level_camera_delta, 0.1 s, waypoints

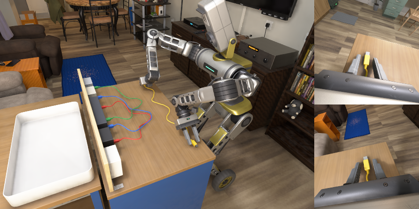R -81 726 1248, -33 64 69, 91 1 42, 36. L 185 726 702, 33 64 -69, -90 0 -43, 36. Base. Camera 1543, 1 59 81, 100 -1 0

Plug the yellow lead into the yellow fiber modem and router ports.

R500500500500499500464 L500499501500500500464 B500500500
